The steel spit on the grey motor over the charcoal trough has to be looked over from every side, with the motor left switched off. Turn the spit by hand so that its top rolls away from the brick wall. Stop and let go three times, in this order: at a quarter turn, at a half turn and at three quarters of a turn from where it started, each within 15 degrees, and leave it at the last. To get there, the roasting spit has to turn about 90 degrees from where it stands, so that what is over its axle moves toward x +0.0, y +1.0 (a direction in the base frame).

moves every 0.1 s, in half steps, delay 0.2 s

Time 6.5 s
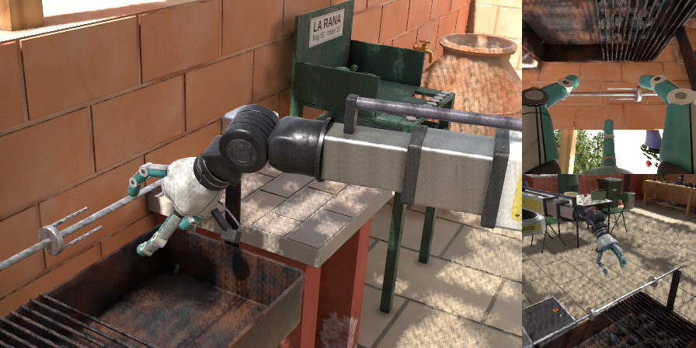C525 R463627478441572538423465447096t500444646i549528646m451528646e523583447

R500536500e504542498
R500524500e503528500
R500512500e500512500
hold
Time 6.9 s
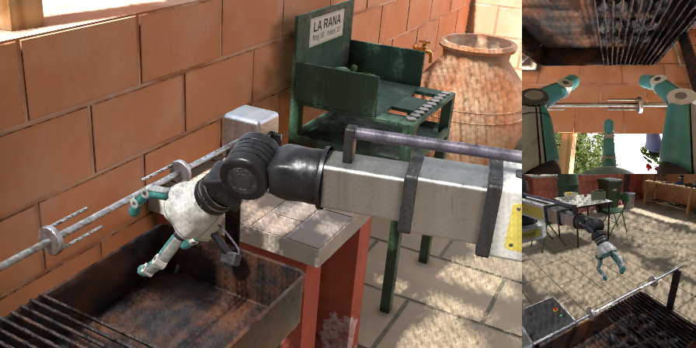C525 R462635478440570539424465446096t500444646i549528646m451528646e523592446

hold
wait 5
R494498501
R474490509504496505500
R449482518505494511500
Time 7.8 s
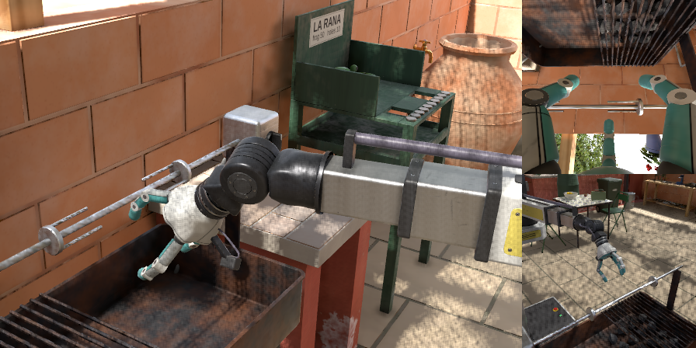C525 R462635478440570539423464446096t500444646i549528646m451528646e523592446

R436480521506496512500
R432482521506498509500
R433486519504500508500
R435492520
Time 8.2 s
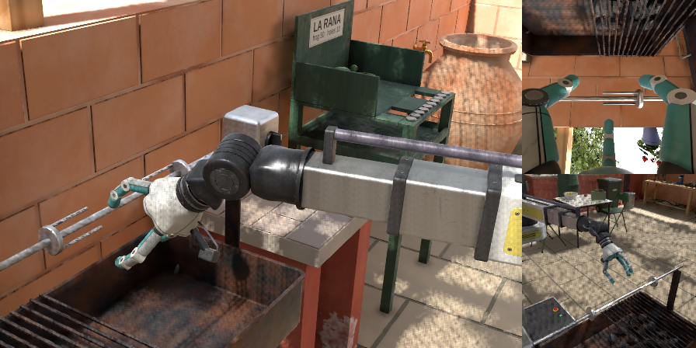C525 R450632482434564540428462443096t500444646i549528646m451528646e514592450

R434508527496500495500
R437524534491500484500
R452534530488500479500
R471536517488500479500
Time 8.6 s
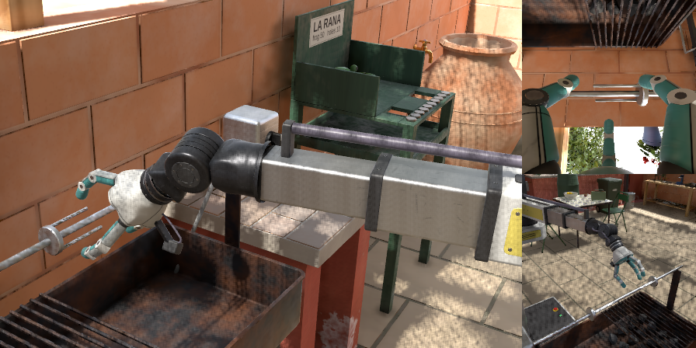C525 R436633488437567539426463444096t500444646i549528646m451528646e499592456

R486532510489500480500
R491528506488500482500
R499518502492500487500
R505508496496500492500
